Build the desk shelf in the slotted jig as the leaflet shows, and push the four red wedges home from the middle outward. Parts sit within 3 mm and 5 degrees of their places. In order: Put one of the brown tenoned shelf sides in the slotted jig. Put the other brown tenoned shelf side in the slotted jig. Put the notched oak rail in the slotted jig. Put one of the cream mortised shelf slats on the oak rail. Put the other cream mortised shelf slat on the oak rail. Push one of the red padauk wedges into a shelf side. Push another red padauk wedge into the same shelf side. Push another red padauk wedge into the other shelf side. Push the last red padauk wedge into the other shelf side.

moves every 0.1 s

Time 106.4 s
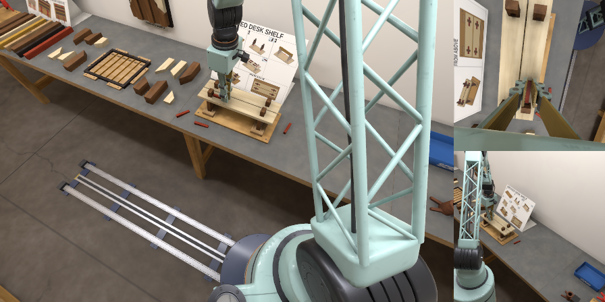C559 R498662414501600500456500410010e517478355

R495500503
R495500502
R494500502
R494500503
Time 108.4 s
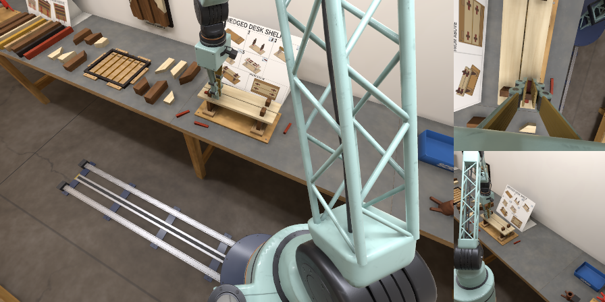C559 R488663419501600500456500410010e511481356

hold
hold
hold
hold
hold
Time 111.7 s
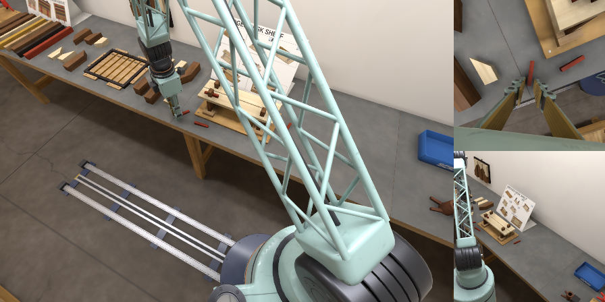C559 R440689413500600500555500416026e476505360

hold
R500499500500500500474
hold
hold
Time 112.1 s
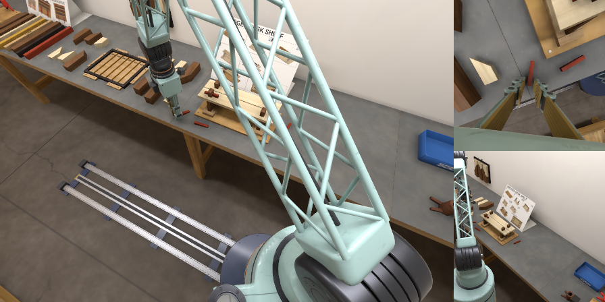C559 R440689413500600500555500416024e476505360

hold
hold
hold
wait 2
R500487500
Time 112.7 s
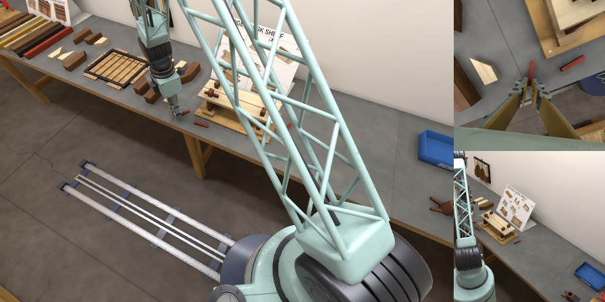C559 R440689413500600500555500416010e476505360

R500471500
R501455499
R503450500499498500500
R514451503499491499500
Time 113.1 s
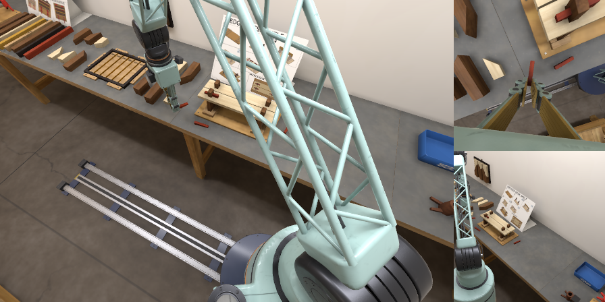C559 R440676412499600501555501417010e481494353

R527455507499483499500
R538465509499474499500
R542474509499467499500
R541482509499464499500
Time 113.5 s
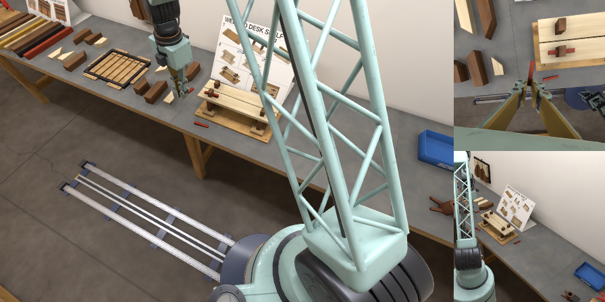C559 R454658415499600501581501441010e493483349

R538486509499464498500
R536489508499464498500
R534491508500464498500
R534491508500464499500
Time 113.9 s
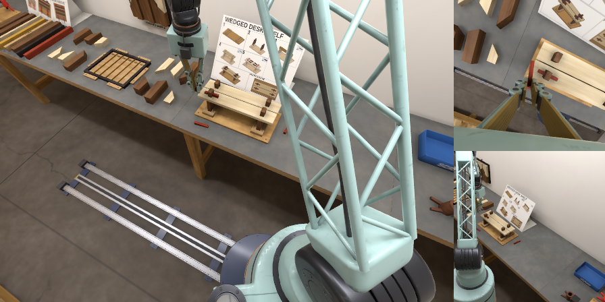C559 R467653418499600500599501484010e503478350

R533491507500464499500
R533492507500464499500
R533492507500464499500
R535493508500464498500
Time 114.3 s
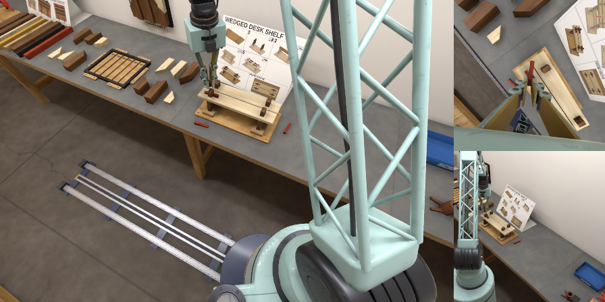C559 R483649422499600500590501543010e512475350

R537494508500464498500
R538497508500466499500
R538501508500470499500
R534511508500476499500
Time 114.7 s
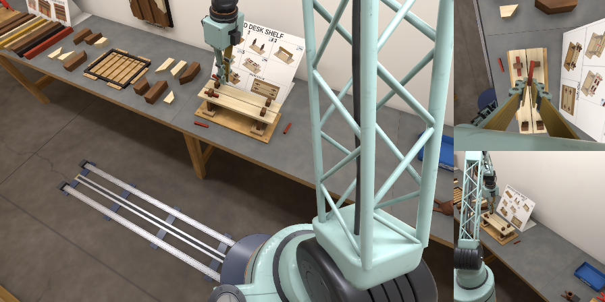C559 R496647425499600499563501578010e521474352

R528520507501482499500
R517527504501490499500
R507527501501496499500
R501523500
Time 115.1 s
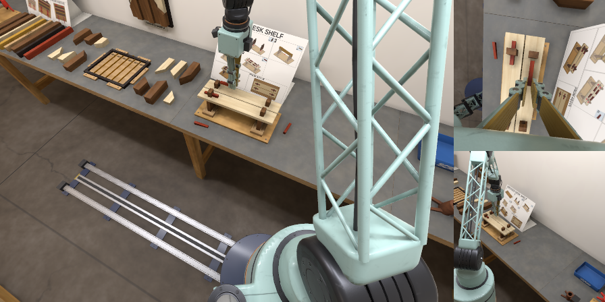C559 R506657428499600499544501590010e525479358

R500517500
R500508499
hold
hold
